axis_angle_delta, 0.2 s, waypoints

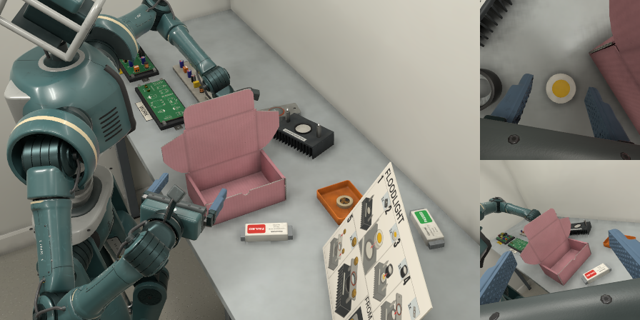R 348 -296 393, 23 97 -12, 96 -25 -12, 110. L 388 298 62, 36 -12 -92, -30 -95 1, 63. Base. Camera 584 -1323 1267, -11 78 -61, 99 8 -7

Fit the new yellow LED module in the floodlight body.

right position: 0.0 0.0 0.0
left position: -0.5 -0.4 -1.2; rotation: -0.06 -0.01 -1.00 1.2
base: 0.0 0.0 0.0
